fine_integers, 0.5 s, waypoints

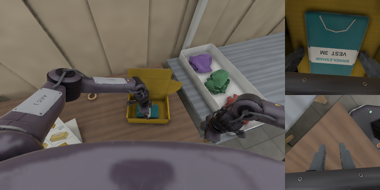R 254 -309 919, -1 0 -100, -94 34 1, 26. L 427 -34 797, 0 -19 -98, 100 -2 0, 110. Base. Head 0 60. Camera 122 -2 1538, 50 0 -87, 0 -100 0
25417,-30925,91912,18048,-25655,-73,2640,42685,-3433,79671,21452,20991,-2065,10960,0,0,0,12,10454

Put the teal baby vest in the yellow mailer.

25415,-30915,91917,18044,-25650,-59,2640,42037,-3310,86002,21444,21001,-2055,10925,5,-1,-1,14,10454
